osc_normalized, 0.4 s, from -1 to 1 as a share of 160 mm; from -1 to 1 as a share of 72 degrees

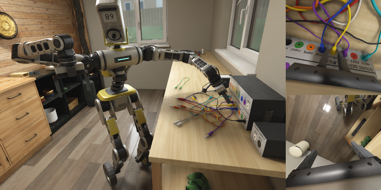R 314 -344 260, 0 0 -100, 0 100 0, 110. L 557 453 66, 40 39 -83, -70 71 -1, 29. Base. Camera 1064 -433 507, -80 47 -38, 53 85 -6

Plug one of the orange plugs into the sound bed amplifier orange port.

[0.000, 0.000, 0.000, 0.000, 0.000, 0.000, -1.00, -0.356, -0.404, 0.181, -0.193, 0.243, -0.132, 0.48, 0.000, 0.000, 0.000]
